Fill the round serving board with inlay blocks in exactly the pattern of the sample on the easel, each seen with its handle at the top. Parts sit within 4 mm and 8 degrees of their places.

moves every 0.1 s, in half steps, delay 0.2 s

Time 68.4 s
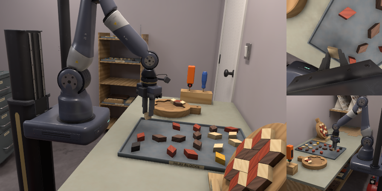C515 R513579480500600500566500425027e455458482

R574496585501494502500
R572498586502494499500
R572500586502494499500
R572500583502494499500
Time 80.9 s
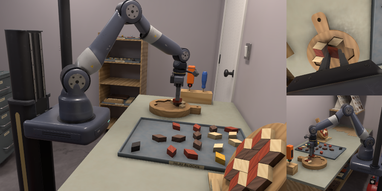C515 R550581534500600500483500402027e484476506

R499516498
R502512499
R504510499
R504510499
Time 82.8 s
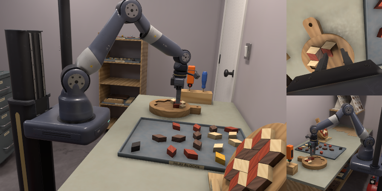C515 R550582525500600500477500403043e484475503

R479498389500520500500
R481502391500520500500
R481506391498518501500
R483508404497518500500
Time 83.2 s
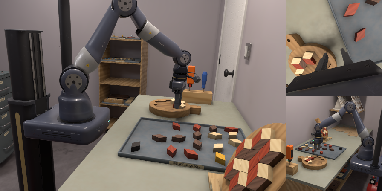C515 R546582502500600501464501407043e480470492

R483512418499518498500
R487518438500518500500
R491522457498514501500
R496520478498508501500
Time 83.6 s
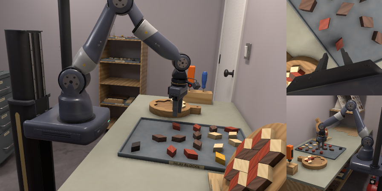C515 R542584482500600501451501413043e478468483

R499514491500506500500
R498506497
hold
hold
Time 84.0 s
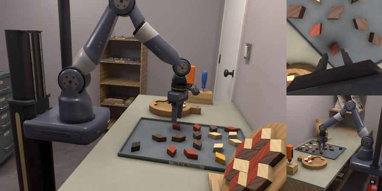C515 R541588478500600501446500416043e480470481

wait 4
R498498501
hold
R500500500
hold
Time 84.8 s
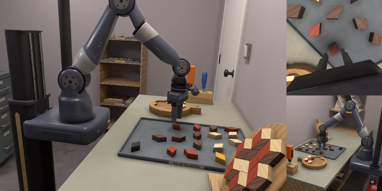C515 R541588478500600500446500416043e480470481

hold
R499514498
R499530496
R499530496
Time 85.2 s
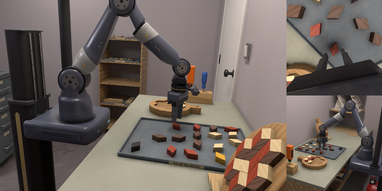C515 R541588478500600500446500416043e480470481

R499520498
R497510500
hold
hold
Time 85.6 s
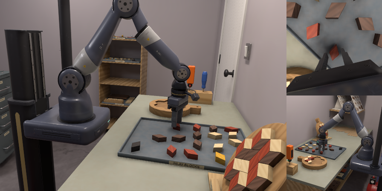C515 R541594478500600500446500416043e484472480

R500498500499500498460
R500498500499500498460
R497500500500500500460
R497500500500500500466
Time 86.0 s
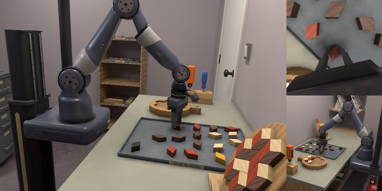C515 R541594478500600500446500416038e484472481

hold
hold
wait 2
R499488498
R499476498501498502500
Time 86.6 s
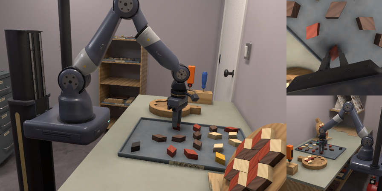C515 R541594478500600500446500416027e484472481

R497462500500490500500
R498452504500482500500
R499448526500472500500
R499450547500466500500
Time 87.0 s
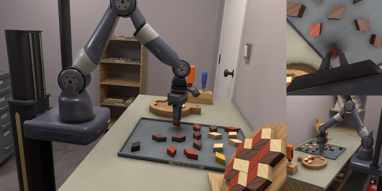C515 R541588478500600500450500413027e481471481

R498464566500466500500
R498476576500464500500
R498486580500464500500
R498492580502464499500
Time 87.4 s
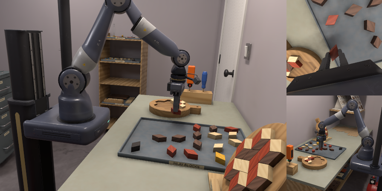C515 R541579490500600500473500404027e476467485

R498496580503464500500
R498498580501464502500
R498500583500464500500
R498500583502464499500
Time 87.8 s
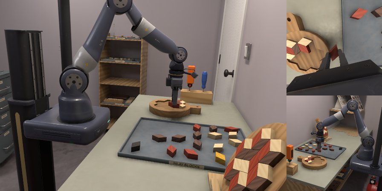C515 R542578507500600500500500400027e475467492

R498498580502464499500
R497498578500466500500
R498500580500466500500
R498500580503464500500
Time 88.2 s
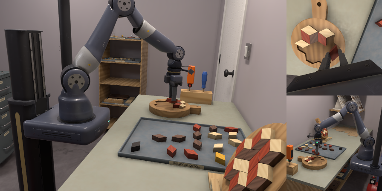C515 R542578526500600499528499404027e477470500

R498500580503464500500
R498500580502464499500
R498502573500464500500
R499504560500466500500
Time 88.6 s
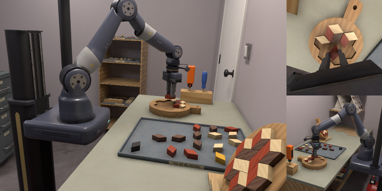C515 R542578544500600500553500415027e479473508

R498504546502470499500
R497504534502474499500
R500504520502482499500
R500506510500490500500
